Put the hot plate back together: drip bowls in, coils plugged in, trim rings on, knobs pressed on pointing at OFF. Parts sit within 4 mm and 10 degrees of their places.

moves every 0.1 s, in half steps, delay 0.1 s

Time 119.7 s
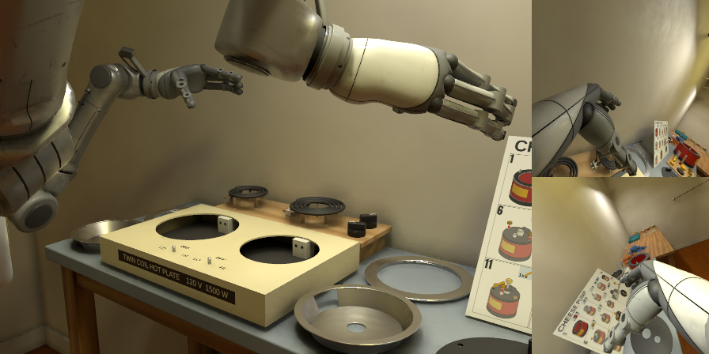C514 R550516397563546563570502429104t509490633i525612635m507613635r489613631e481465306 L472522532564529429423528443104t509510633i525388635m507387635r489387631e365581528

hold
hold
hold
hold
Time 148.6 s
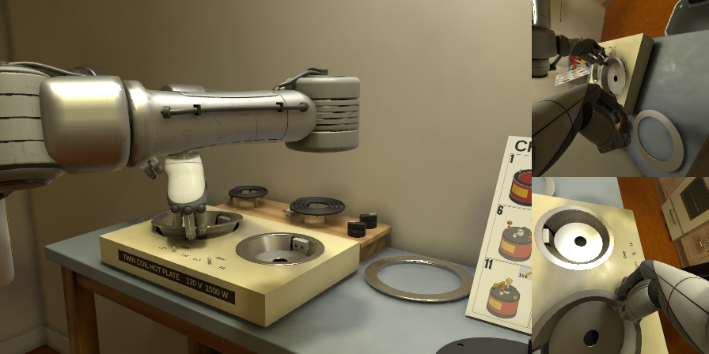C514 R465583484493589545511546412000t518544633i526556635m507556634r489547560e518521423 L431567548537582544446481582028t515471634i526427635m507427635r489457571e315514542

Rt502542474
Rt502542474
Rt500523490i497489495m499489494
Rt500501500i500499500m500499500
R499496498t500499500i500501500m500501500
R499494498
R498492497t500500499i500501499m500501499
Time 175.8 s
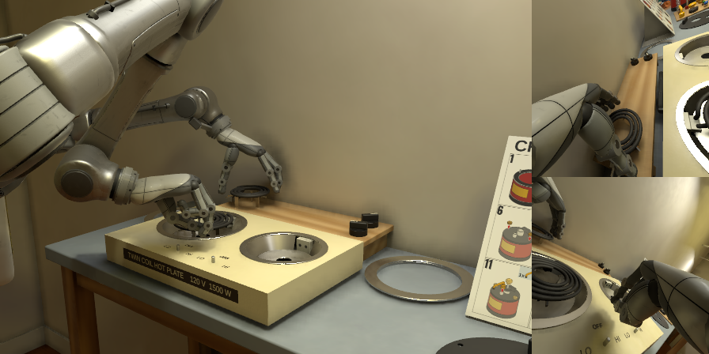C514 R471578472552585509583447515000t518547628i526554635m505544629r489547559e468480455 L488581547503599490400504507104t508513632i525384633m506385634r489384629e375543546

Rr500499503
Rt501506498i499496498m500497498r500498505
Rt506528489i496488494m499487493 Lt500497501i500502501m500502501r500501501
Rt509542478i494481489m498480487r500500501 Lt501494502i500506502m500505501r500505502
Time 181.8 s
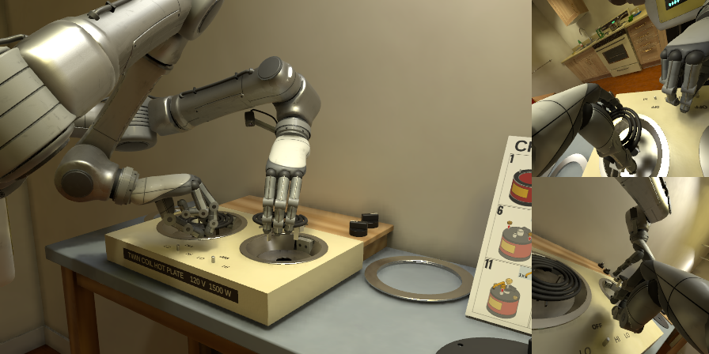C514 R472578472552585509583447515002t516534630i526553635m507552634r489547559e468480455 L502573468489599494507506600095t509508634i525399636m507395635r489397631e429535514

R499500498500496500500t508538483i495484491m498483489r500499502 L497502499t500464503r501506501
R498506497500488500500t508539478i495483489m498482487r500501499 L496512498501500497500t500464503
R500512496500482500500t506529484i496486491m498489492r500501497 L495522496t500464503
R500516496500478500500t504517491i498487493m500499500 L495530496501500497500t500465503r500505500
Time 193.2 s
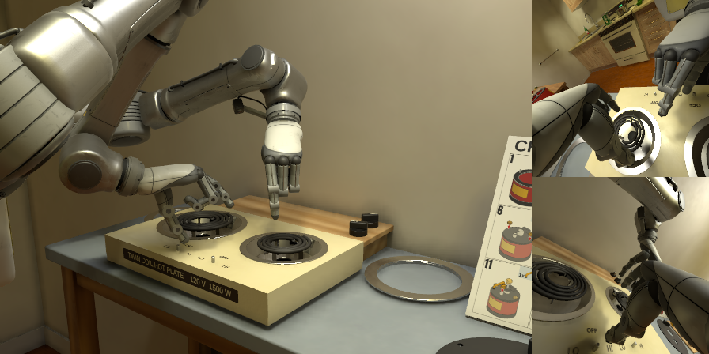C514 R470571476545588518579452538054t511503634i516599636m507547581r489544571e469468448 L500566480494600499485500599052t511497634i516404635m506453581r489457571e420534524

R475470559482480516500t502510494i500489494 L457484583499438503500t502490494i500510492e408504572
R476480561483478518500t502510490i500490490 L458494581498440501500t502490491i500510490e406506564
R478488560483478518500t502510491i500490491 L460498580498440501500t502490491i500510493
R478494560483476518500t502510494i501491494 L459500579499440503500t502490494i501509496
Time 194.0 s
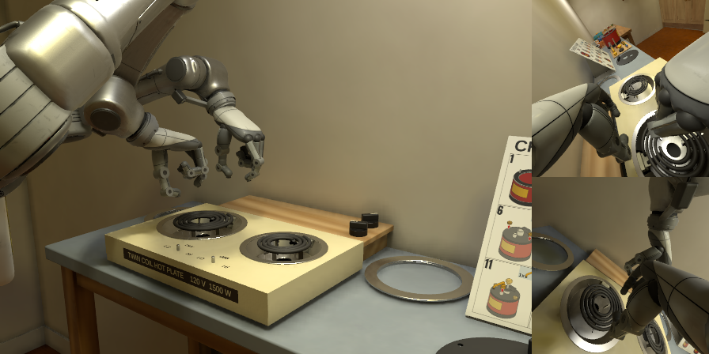C514 R460568500521598505569482570021t515525622i517577623m507547581r489544571e478462440 L483565513495600494416499554021t515475622i517422624m506453581r489457571e385536545

R477512558490472518500t499499502i501491498m500500499r500500499 L461512578498438501500t499494499i502514495m500500498r500500498
R477514558492472517500t500499500i500499500r500500501 L461514578500438500500t499504499i500501500m501500500r499500500
R478516560493470516500t500501500 L459516579501440502500t500501499m500500501r500500501
R478518560495470515500m500500501r500500501 L457518580499440503500t500499500m500500501r500500501
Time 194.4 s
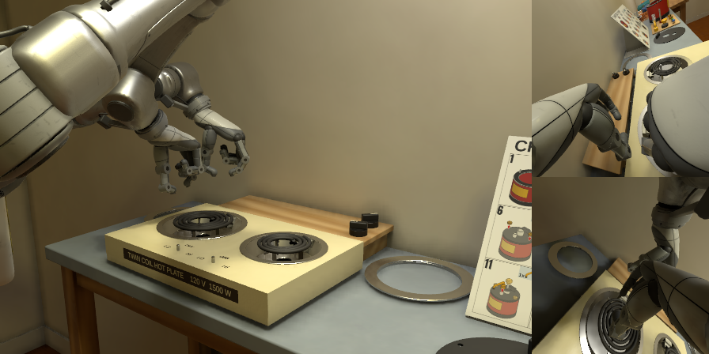C514 R453571515508600499552496585019t515525622i518573623m507547580r489543572e485471442 L474568533498600491400498506019t515476622i518428623m507453580r489457571e364538549

R477522558498470515500 L459520579498440501500
R477526558498470515500 L459522579500440500500
R477530558499470514500 L459524579500440500500t500499500
R478534556501472513500 L459528579498438501500
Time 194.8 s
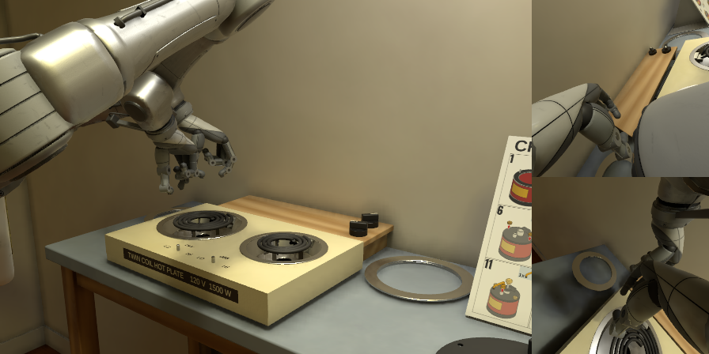C514 R449575527500600497535503594018t516527622i517575623m507547581r489544572e487479444 L466572548502599489406498467017t516473622i517426624m507453580r489457571e355540549

R478536553501472513500 L459532579498438501500
R479542550503474512500 L459536579501440502500e478518495
R481548546505476511500 L461542578501440502500
R484552535505480511500 L462552572500444500500
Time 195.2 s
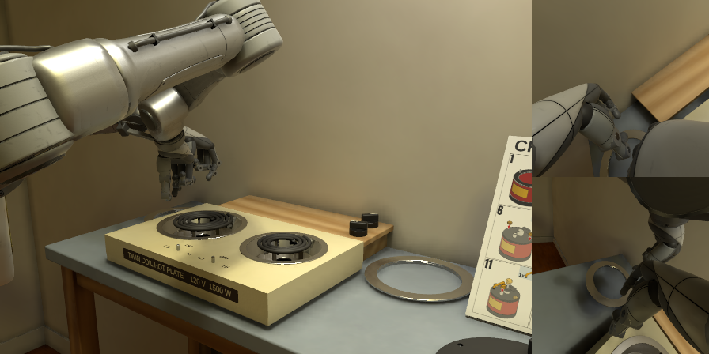C514 R444583539492600496515505599018t516527622i517575623m507547581r489544572e489494449 L457580566506599489429497429017t516473622i517426624m507453580r489457571e348544548

R487552524505486509500 L468560564500450500500
R493542511503492505500 L478554541501466502500
R497528502 L490542518501482502500
R499512498 L497522502
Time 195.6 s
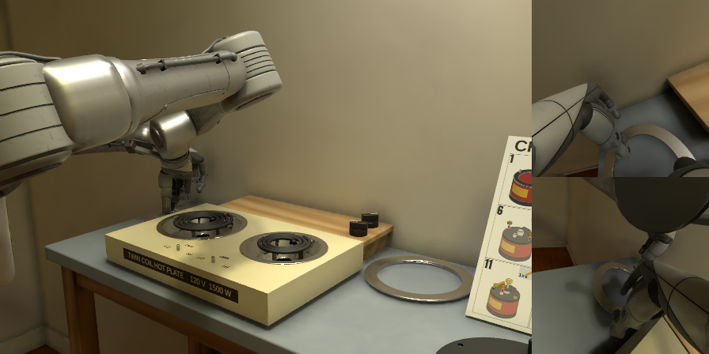C514 R442593544488599497506504600018t516527622i517575623m507547581r489544572e489508451 L451591578509599491454496411017t516473622i517426624m507453580r489457571e347550546

hold
hold
hold
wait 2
L502496496
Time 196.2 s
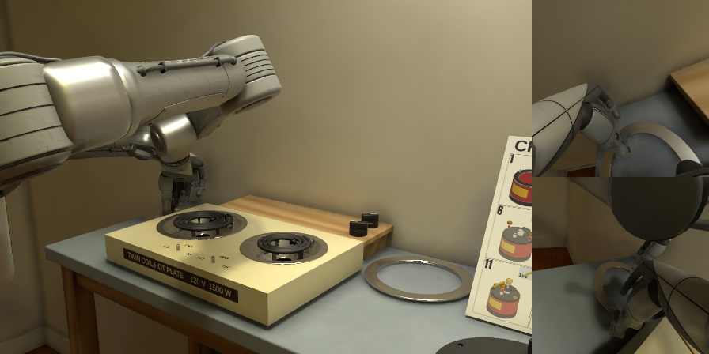C514 R442594544488599497506504600018t516527622i517575623m507547581r489544572e489510451 L451593578509599491455496411017t516473622i517426624m507453580r489457571e347552545

hold
hold
hold
R500504496 L498506497
R501512495 L498516497
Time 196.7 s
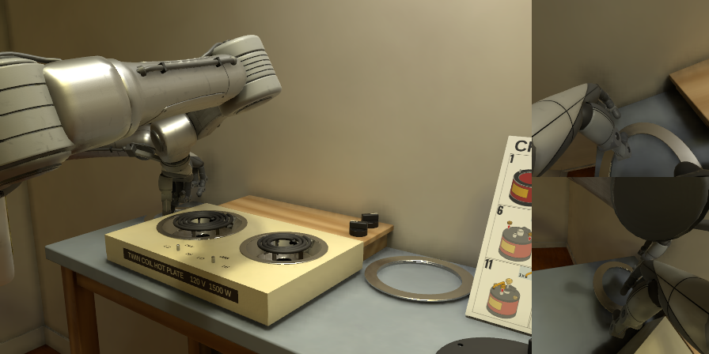C514 R442594544488599497506504600018t516527622i517575623m507547581r489544572e489510451 L452593578509599491455496411017t516473622i517426624m507453580r489457571e347552545

R502520496 L499522498
R502524496 L501524497
R500524496 L501524497
R498520497 L499520498
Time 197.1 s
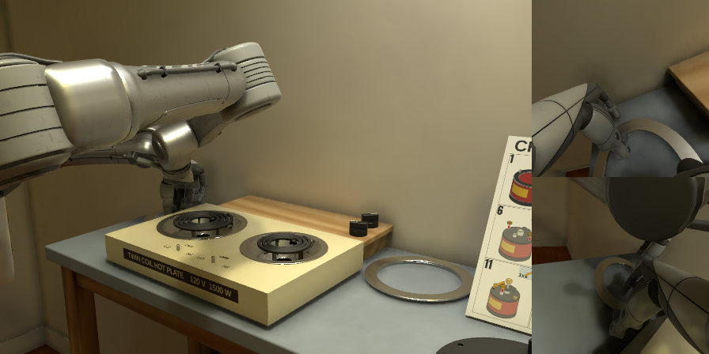C514 R442599544488599497506504600018t516527622i517575623m507547581r489544572e489513452 L451599578509599491455496411017t516473622i517426624m507453580r489457571e347555544

R499514498 L499514498
R501508497 L500508496
hold
L501498497
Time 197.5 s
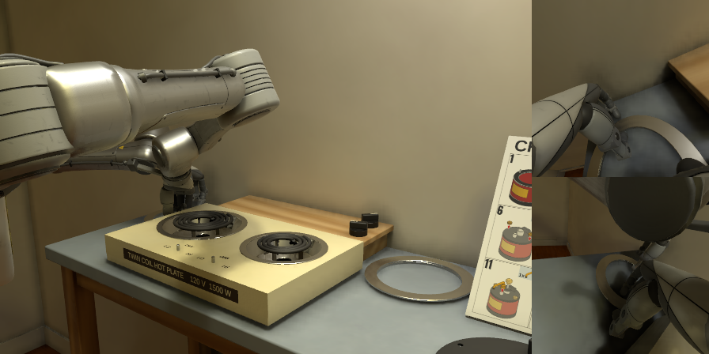C514 R442602544488599497506504600018t516527622i517575623m507547581r489544572e489515452 L451602578509599491455496411017t516473622i517426624m507453580r489457571e347557543

hold
Rt501504500i501497500 Lt501496500i501504500
Rt501505500i501495500 Lt501495500i501505500
Rt501505500 Lt501495500i501505500
Rt501505500i500495500 Lt501495500i500505500
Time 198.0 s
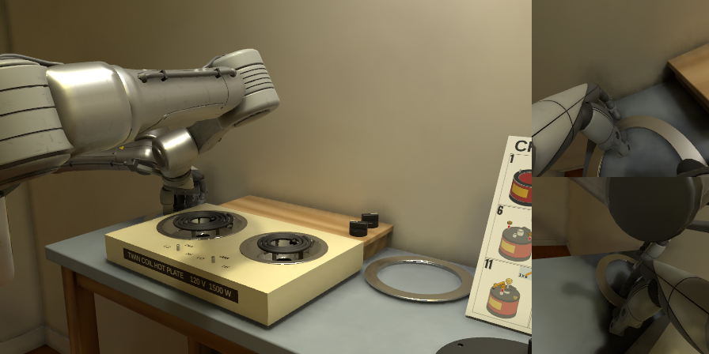C514 R442602544488599497506504600013t516530622i518571623m507547581r489544572e489515452 L451602578509599491455496411011t516469622i518430624m507453580r489457571e347557543

Rt501505500i500495500 Lt501495500i500505500
Rt501505500i500495500 Lt501495500i500505500
Rt501505500i500501500 Lt500497499i500502499
Rt500503499i500497499m500500499r500500499 Lt500494498i501506497m500500498r500500498
Rt500506498i501493497m500500497r500500497 Lt501491496i502509495m500500496r500500497
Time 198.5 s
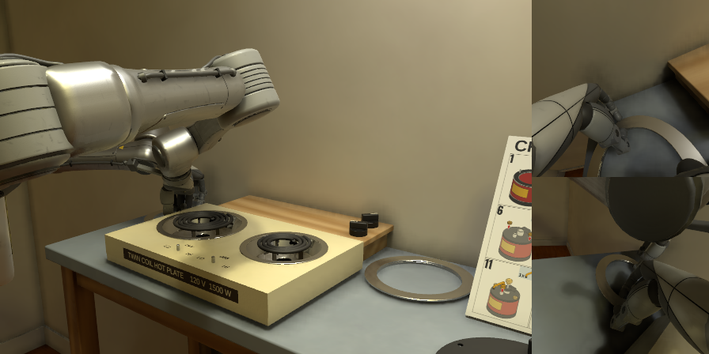C514 R442602544488599497506504600006t517536623i518569624m507547580r489544572e489515452 L451602578509599491455496411006t517465622i518433624m507453580r489457571e347557543

Rt500503498i501493497m500500496 Lt501491497r500500497
Rt500505499r500500497 Lt500496499i500504499m500500497r500500497
Rt500504499m500500497r500500497 Lt500496499i500502500m500500497r500500497
Rt500505499i501495499m500500497 Lm500500497
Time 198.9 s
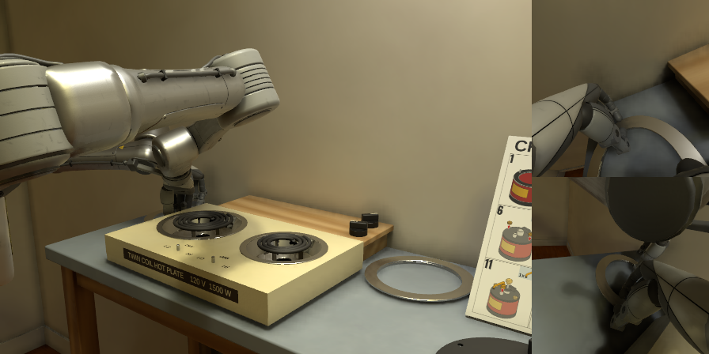C514 R442602544488599497506503600005t517536622i518567623m507547577r489544568e489515452 L451602578509599491455496411005t517465622i519434623m507453576r489456568e347557543

Rt500505499r500501498 Lr500499498
hold
R501496497 L499496498
R501488497 L499488498
R498476497 L501476497e501484506
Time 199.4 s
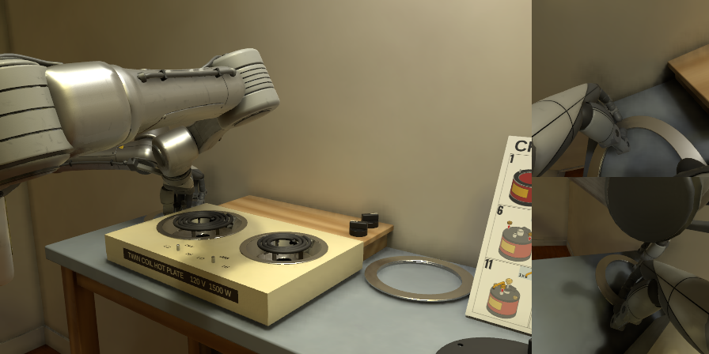C514 R442601544488599497506504600005t517536623i519566624m507547574r489545566e489515452 L451601578509599491455496411005t517465622i519434623m507453573r489456565e347556544

R498464497 L501462497t500494498i500504499
R500454496 L500454496
R500450496e501470497 L498450497
R500454496e499472498 L499452498
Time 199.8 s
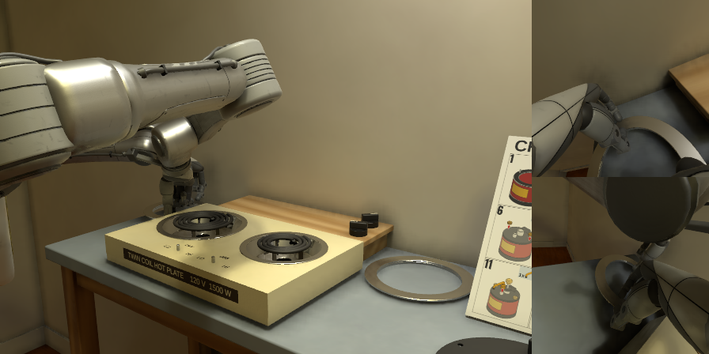C514 R442594544488599497506503600005t517536623i519566624m507547574r489545566e490508451 L451594578509599492455496411005t517465623i518434623m507453573r489455565e347551545

R498464497e501484497 L501462497
R498478497e500498500 L501476497500500500500
Re500504500
R500496496
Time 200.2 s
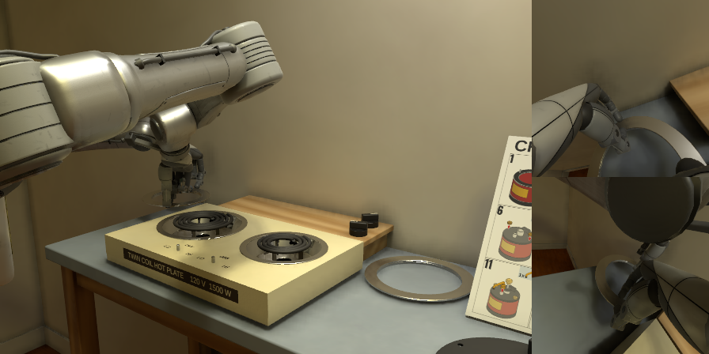C514 R442587544488599497506503600005t517536623i519566624m507547574r489545566e490505450 L451587578509599492455497411005t517465623i518434623m507453573r489455565e347549546

L499496498
hold
hold
R501488495 L501486495
R504476488 L507474489
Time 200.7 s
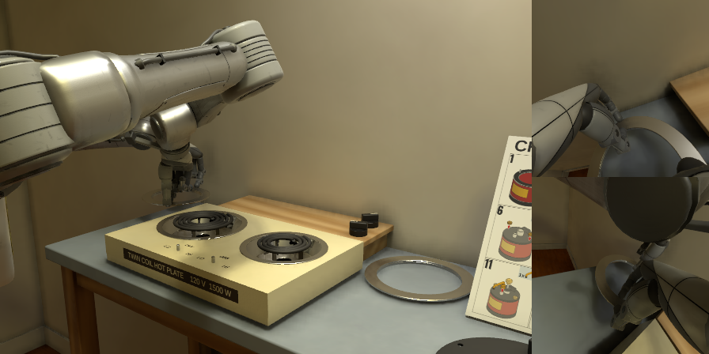C514 R442587544488599497506503600005t517536623i519566624m507547574r489545566e490504450 L451587578509599491455496411005t517465623i518435623m507453573r489455565e347549546

R518462468500504500500 L522460470500504500500
R530456449500506500500 L536456448500506500500
R541458433500508500500 L549456430500506500500
R547466423497508499500 L557466421500508500500
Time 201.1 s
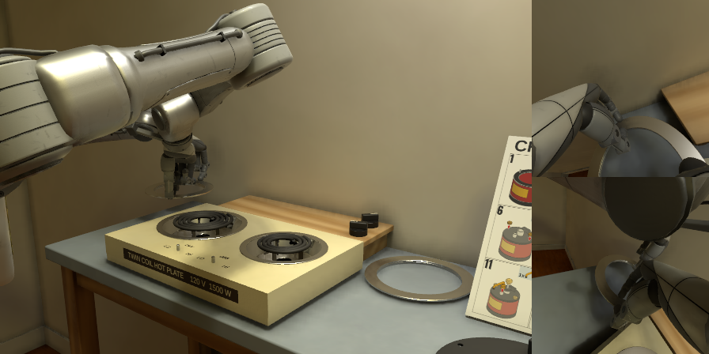C514 R445580538488599498508503600004t517536623i519566624m507547574r489545566e495498446 L455581572510599491453497412005t517465623i518435623m507453573r489455565e351547547

R549474419497508499500 L561472416500510500500e564498498
R549480419498508501500 L561478416500510500500e570498495
R549484419500508500500 L560482414500508500500e572502491
R550486416497510499500 L560486414500508500500e574504488
